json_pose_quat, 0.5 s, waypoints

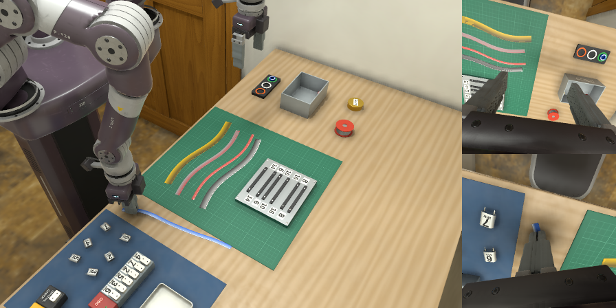R 239 -115 12, 0 0 -100, -39 92 0, 1. L 311 332 241, 0 0 -100, 0 100 0, 94. Base. Camera 773 -493 842, -37 58 -72, 85 53 0
{"right": {"position": [0.239, -0.115, 0.012], "rotation": [0.001, -0.202, 0.979, -0.001], "gripper": 0.001}, "left": {"position": [0.311, 0.332, 0.241], "rotation": [0.001, 0.000, -1.000, 0.001], "gripper": 0.094}, "base": [0.000, 0.000, 0.000]}

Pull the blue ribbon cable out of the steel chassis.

{"right": {"position": [0.240, -0.115, 0.012], "rotation": [0.002, -0.203, 0.979, 0.000], "gripper": 0.018}, "left": {"position": [0.310, 0.332, 0.241]}}
